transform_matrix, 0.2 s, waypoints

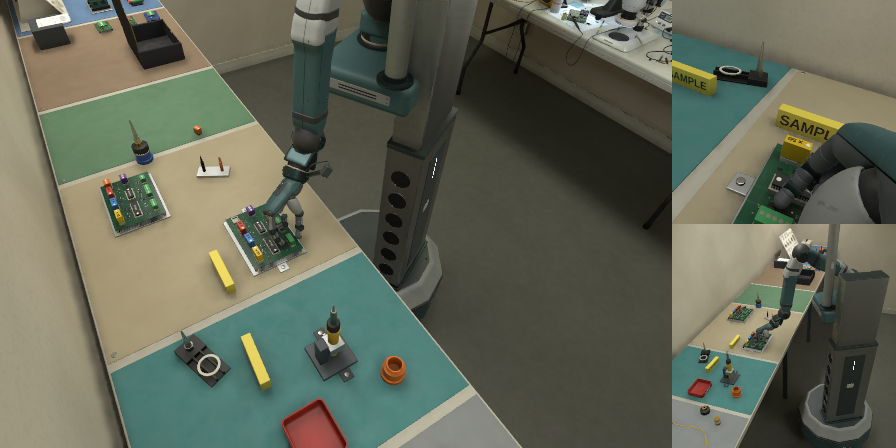R 9 545 37, -41 24 -88, 51 86 0, 16, tips 15 25 124, 15 68 125, 6 43 68. Base. Camera -426 1075 849, 33 -57 -75, -86 -51 1
matrix: -0.759 0.506 -0.410 0.009 0.444 0.863 0.242 0.545 0.476 0.001 -0.880 0.037; gripper: 0.016; thumb: 0.015 0.025 0.124; index: 0.015 0.068 0.125; middle: 0.006 0.043 0.068
base: 0.000 0.000 0.000

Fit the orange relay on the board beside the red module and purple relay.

matrix: -0.759 0.504 -0.412 0.009 0.441 0.864 0.244 0.545 0.479 0.004 -0.878 0.047; thumb: 0.015 0.024 0.124; index: 0.016 0.069 0.125; middle: 0.006 0.043 0.073
